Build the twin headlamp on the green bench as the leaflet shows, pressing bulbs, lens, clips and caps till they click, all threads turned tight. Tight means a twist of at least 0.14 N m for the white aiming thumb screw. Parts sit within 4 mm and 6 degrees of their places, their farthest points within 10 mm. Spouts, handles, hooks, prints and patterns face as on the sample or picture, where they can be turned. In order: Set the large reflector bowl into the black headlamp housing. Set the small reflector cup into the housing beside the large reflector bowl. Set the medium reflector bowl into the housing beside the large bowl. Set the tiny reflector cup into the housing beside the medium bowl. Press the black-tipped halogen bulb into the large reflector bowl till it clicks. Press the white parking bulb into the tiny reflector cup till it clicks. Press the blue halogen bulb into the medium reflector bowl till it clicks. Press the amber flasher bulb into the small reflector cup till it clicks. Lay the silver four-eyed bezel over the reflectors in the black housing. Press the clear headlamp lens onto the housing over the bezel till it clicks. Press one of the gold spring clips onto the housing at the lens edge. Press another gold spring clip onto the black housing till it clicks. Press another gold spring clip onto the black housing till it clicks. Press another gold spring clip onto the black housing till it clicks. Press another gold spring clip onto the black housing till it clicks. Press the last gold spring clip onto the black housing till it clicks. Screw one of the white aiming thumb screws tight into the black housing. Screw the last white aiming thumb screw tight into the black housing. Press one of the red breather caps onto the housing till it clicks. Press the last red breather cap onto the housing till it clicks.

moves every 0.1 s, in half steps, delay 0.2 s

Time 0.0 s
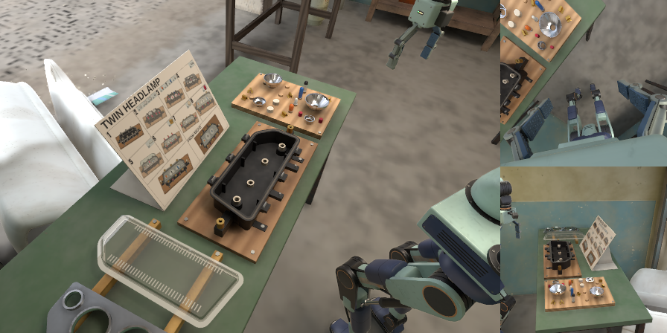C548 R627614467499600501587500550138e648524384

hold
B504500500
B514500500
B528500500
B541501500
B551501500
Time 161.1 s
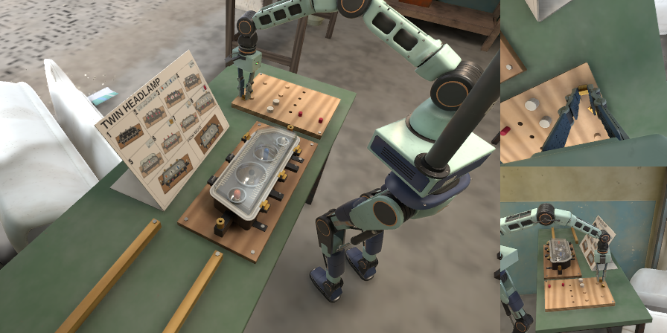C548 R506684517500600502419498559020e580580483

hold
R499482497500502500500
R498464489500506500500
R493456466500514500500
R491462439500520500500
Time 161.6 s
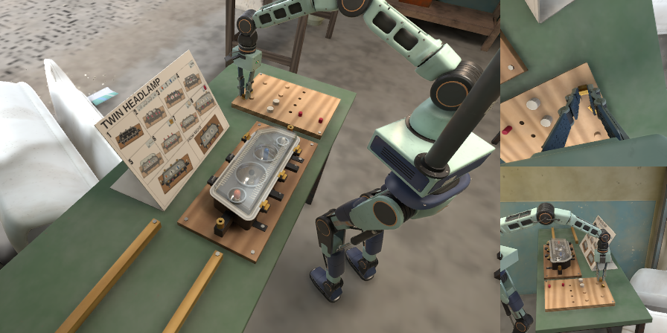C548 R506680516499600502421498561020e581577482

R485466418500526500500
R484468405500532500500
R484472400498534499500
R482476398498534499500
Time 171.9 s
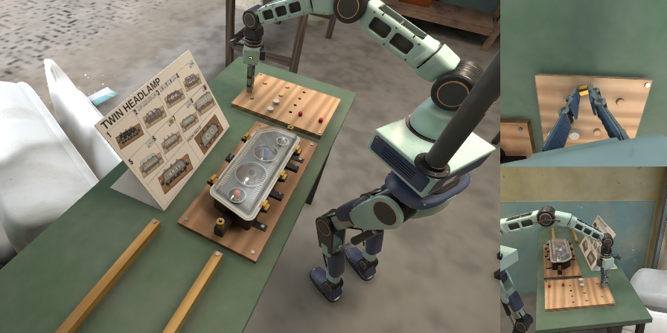C548 R511684530500600502515498599020e579582483

hold
hold
hold
R500482489
R498464471500502500500
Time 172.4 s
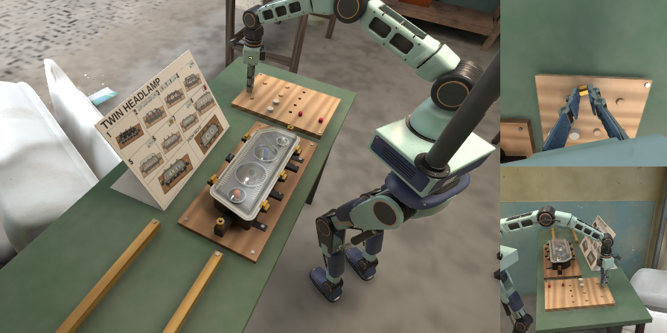C548 R511684530500600502515498599020e579582483

R494454442500506500500
R490458417498508499500
R487462402498508499500
R487466395498508499500
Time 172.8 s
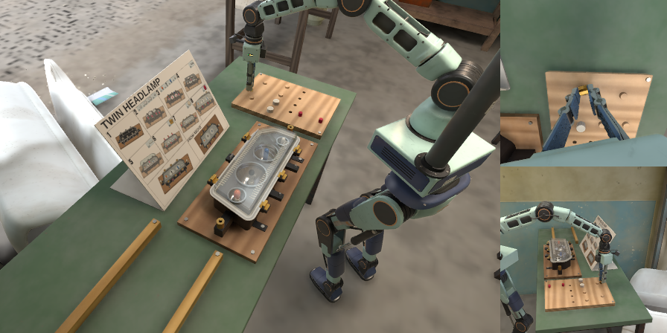C548 R510677521499600502518498598020e580571477

R486468393500508500500
R487472391498508499500
R487474391498508499500
R487476395498508499500
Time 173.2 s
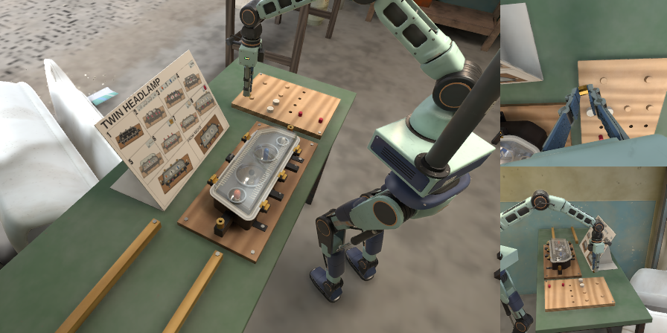C548 R507669498499600501524499597020e580560464

R486476393498508499500
R486478393500508500500
R485480390500508500500
R487480391498508499500
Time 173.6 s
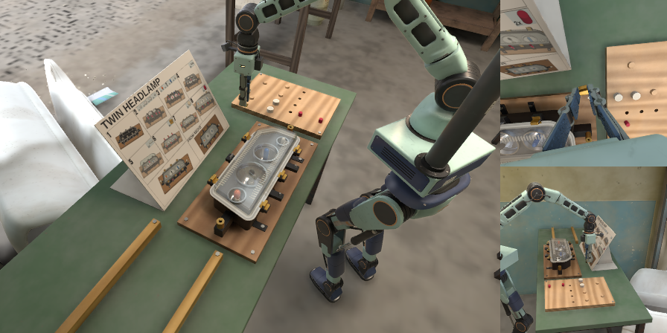C548 R504664475499600501530500595020e581554452

R485480390498508499500
R486484393500508500500
R485486390500508500500
R487488391498508499500
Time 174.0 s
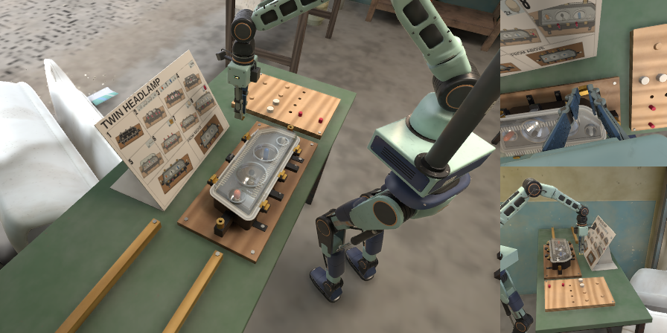C548 R501660448499600501537500593020e580551441

R486492393497508501500
R487498397497508501500
R488508417500506500500
R491518439500504500500
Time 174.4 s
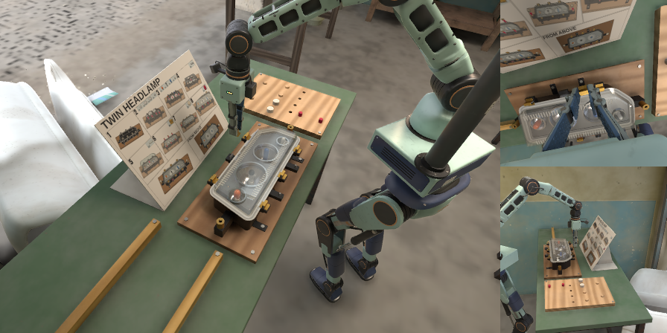C548 R498658427499600500542500591020e579552430

R497528469
R500528489
R500518500
R499506502
